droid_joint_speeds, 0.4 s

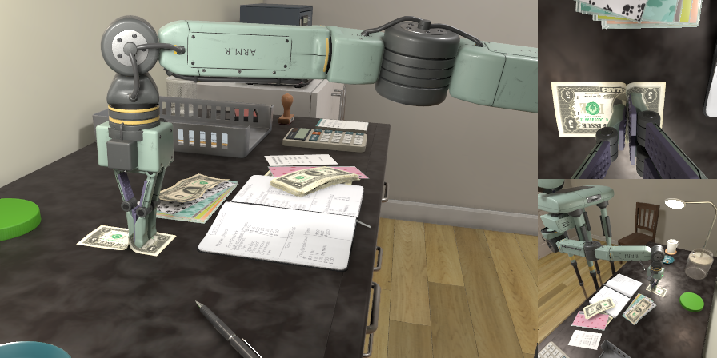R joints -90 96 -97 30 -81 92 116, 48 690 18, 0 0 -100, 6 -100 0, 2. Torso joints 548. Camera -564 326 336, 91 27 -33, 30 -95 3

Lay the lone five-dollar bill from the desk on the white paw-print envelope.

[-0.01, 0.15, 0.04, -0.06, 0.02, 0.14, -0.48, 0.96, 0.000]
